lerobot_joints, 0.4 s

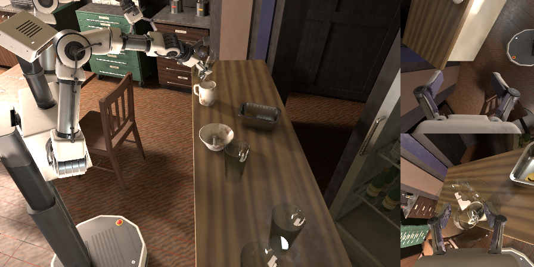R joints 166 -12 92 44 -24 -2, 671 -122 220, 79 21 -58, -13 -86 -49, 71. L joints 170 14 88 12 -64 79, 555 265 207, 34 -38 -86, -93 -2 -36, 96. Torso joints 768. Camera 146 -1063 779, 35 67 -66, 88 -47 0
{"right_j1.pos": 166.4, "right_j2.pos": -11.7, "right_j3.pos": 92.4, "right_j4.pos": 44.3, "right_j5.pos": -23.7, "right_j6.pos": -2.2, "right_grip.pos": 74, "left_j1.pos": 169.9, "left_j2.pos": 13.6, "left_j3.pos": 87.5, "left_j4.pos": 12.1, "left_j5.pos": -63.5, "left_j6.pos": 78.6, "left_grip.pos": 100, "t1.pos": 768.3}

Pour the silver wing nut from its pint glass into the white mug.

{"right_j1.pos": 161.4, "right_j2.pos": -9.3, "right_j3.pos": 93.7, "right_j4.pos": 77.1, "right_j5.pos": -35.6, "right_j6.pos": -35.4, "right_grip.pos": 63, "left_j1.pos": 170.0, "left_j2.pos": 13.6, "left_j3.pos": 87.6, "left_j4.pos": 12.0, "left_j5.pos": -63.5, "left_j6.pos": 78.6, "left_grip.pos": 100, "t1.pos": 768.5}
